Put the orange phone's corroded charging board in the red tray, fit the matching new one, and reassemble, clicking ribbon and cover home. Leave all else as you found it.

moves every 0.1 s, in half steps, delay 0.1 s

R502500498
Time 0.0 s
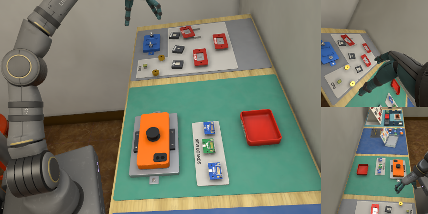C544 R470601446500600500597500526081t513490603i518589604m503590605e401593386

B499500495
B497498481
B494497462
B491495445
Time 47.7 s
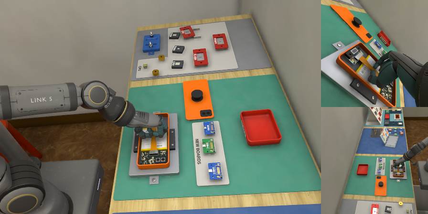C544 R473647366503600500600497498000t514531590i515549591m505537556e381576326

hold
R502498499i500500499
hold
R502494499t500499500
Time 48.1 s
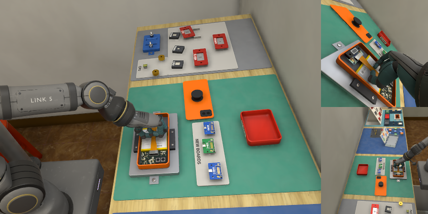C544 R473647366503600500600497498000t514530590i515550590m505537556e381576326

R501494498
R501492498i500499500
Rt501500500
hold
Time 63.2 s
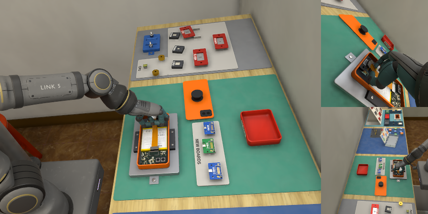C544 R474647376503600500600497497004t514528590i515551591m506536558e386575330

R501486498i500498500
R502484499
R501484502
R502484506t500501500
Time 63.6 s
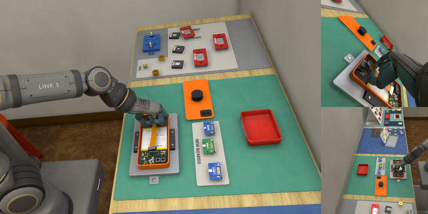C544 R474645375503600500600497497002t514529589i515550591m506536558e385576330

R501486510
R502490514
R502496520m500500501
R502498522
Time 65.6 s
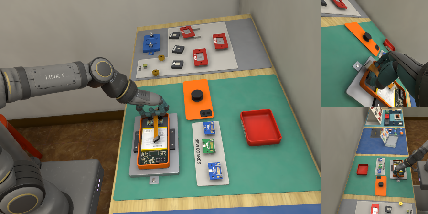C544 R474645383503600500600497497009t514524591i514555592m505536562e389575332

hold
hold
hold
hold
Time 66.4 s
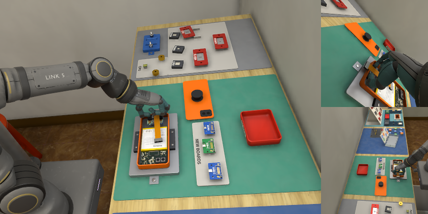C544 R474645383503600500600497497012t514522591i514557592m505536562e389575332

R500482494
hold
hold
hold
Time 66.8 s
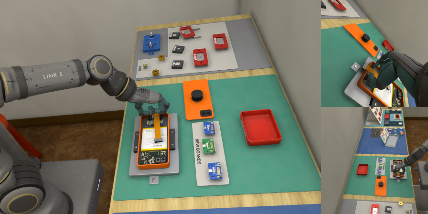C544 R474643383503600500600497497012t514522591i514557592m505536562e388575332

hold
R503498482500494500500
R506500469498492501500
R508500456498488499500
R508500456498488501500
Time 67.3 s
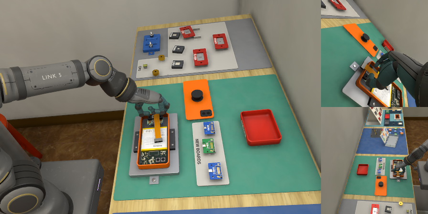C544 R474642381503600500600497498012t514522591i514557592m505536562e387575331

R507500467
hold
R502500491500498500500
R501500496
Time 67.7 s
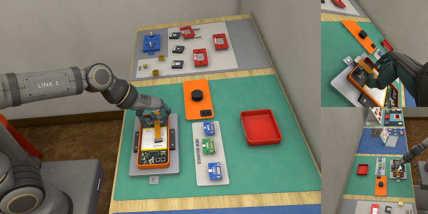C544 R475643376503600499600497503012t514522591i514557592m505536562e385576329

hold
hold
R502486499
R502474499
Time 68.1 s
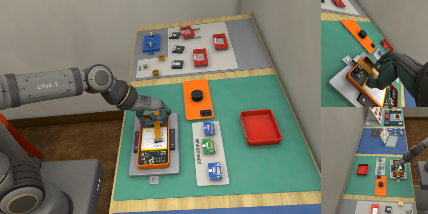C544 R475643375504600500600497504012t514522591i514557592m505536562e385576329

R502472499
hold
hold
hold
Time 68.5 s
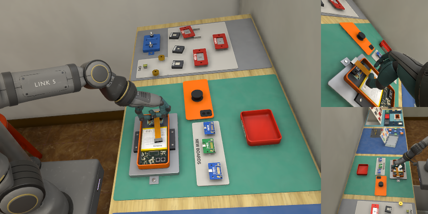C544 R475639375504600500600496504012t514522591i514557592m505536562e384576329

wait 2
Ri500501501
Rt500494507i498507508
Rt500484513i498519513
Rt500475512i499525510
Rt501474506i501521504
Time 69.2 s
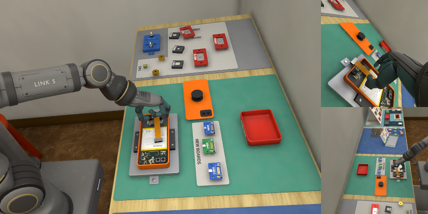C544 R475639375504600500600497504023t514516598i512566601m505536562e384576329

Rt499483500i501511500
Rt498492499i500506499
Rt498497499
hold
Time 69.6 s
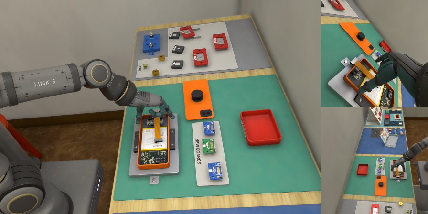C544 R475639375504600500600497504059t514491604i513588604m505536562e384576329

Rt500507501i500494501
Rt500511501i500489501
Rt500513501i500488501
Rt500512500i500492499
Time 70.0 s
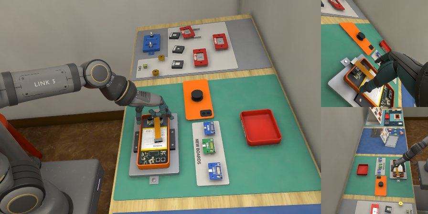C544 R475639375504600500600497504050t513496605i513582606m505536562e384576329

Rt500511500i500492499
Rt500512500i500490500
Rt500512500i500488500
Rt500510500i500488500
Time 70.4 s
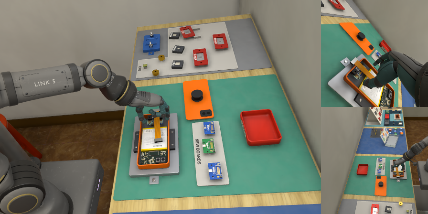C544 R475639375504600500600497504030t513510605i513569605m505536562e384576329

Rt500508500i500494500
Rt500502500i500495500
Rt500503500
Rt500503499i500494499
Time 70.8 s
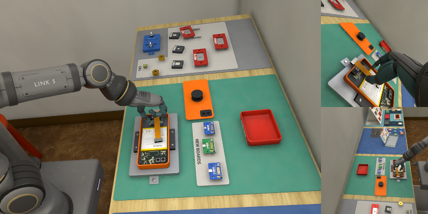C544 R475639375504600500600497504015t513520605i513559606m505536562e384576329

R499502498t500502500i500499500
R500506500501498502500
R500508500501498504500i500501500
R502508499
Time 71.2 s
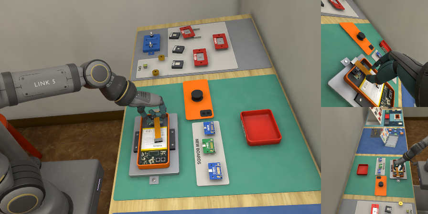C544 R475639375503600500600497504012t513522605i513556605m505536562e384576329

hold
hold
hold
hold
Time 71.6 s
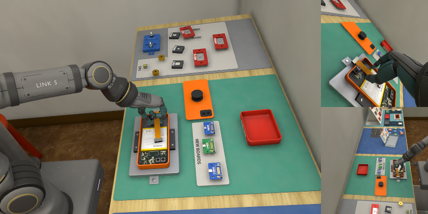C544 R475640376502600500600498505012t513522605i513557605m505536562e385576329

R502508499
R502516499
R502522499
R502522499
hold
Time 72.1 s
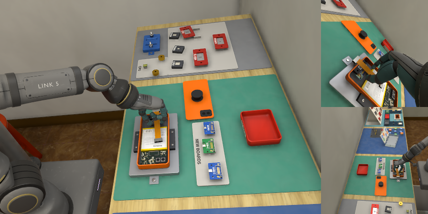C544 R475642376502600500600498505012t513522605i513557605m505536562e385576329

hold
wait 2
Rt500505500i500496500
hold
Ri500496500
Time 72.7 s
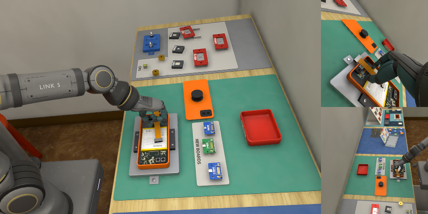C544 R475644376502600500600498504012t513522605i513556605m505536562e386575330

Rt500505499i500497499
Rm500500499
Rt500504499m501500498
Ri500499500
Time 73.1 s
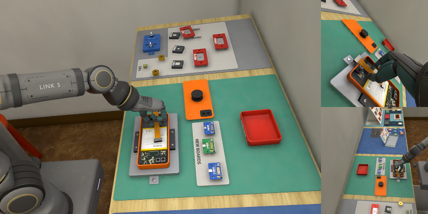C544 R475644376502600500600498504005t513527605i513552605m505536562e386576330

hold
Rm500500499
hold
hold
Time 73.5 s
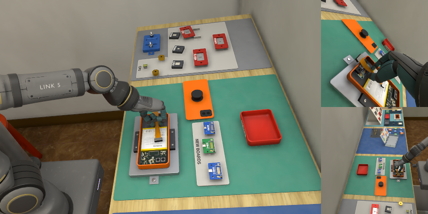C544 R475644376502600500600498504003t513528604i513551605m506536560e386575330

hold
Rt500497500i500503500m500500501
Rt500494500i500505500m500500502
Rt500493501i500506501
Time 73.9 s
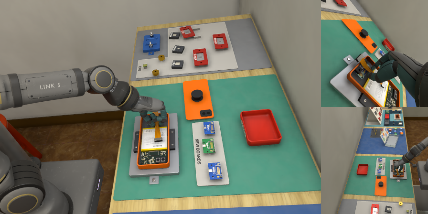C544 R475644376502600500600498505003t513528604i513552605m506536559e386575330

Rt500493501m500500502
Rt500494500
R500500500501502504500t500494500
R502500501501508512500
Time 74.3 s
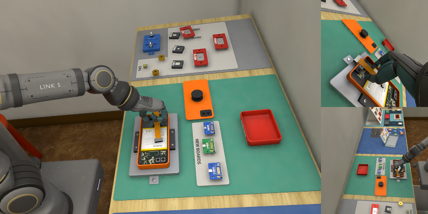C544 R475644376502600500600498505012t513523604i513557606m506536562e386575330

R502500501500510515500
hold
R502500499500506508500t500501500
Rt500502500
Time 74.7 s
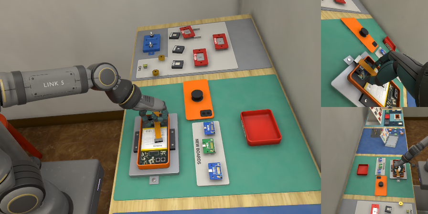C544 R475644376496600500600504501016t513518604i513557606m506536562e388575331

hold
R502498499500500500500t500502500
hold
R504500499501502504500
R506504498500506515500
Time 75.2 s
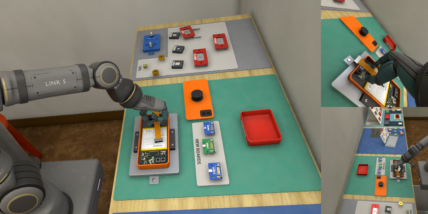C544 R475644376495600500600505500014t513521604i513557606m506536562e389575331

R505506496501510518500
hold
hold
hold
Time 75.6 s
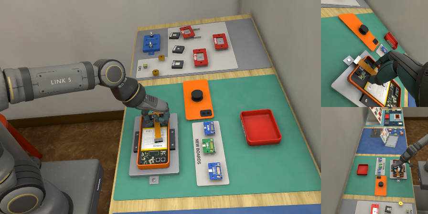C544 R476644376488599501599512496013t513521604i513557606m506536562e391575332

R502500499
hold
hold
Rt500504500i500494499
hold
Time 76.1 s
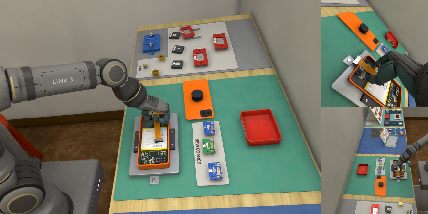C544 R476645376487599501599513495013t513521604i513557606m506536562e392575333

Rt500504500i500494500
Rt500504500i500496500
Ri500496500
Rt500504500i501495500
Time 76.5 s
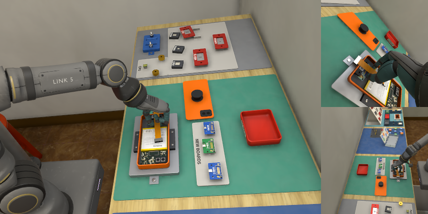C544 R476645376487599501599513495005t513526604i513551605m506536562e392575333

Rt500499500i501495500
Ri501495500
Ri500495499
Rt500504499
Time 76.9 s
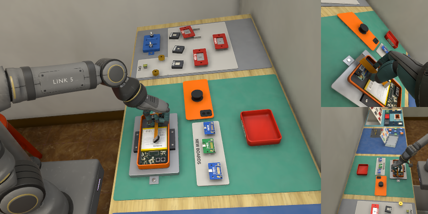C544 R476645376487599501599513495003t513526604i514546606m506536562e392575333

Rt500507499i500495498m500500498
Rm500500497
Rt500503499i500499499
Ri500499500m500500497
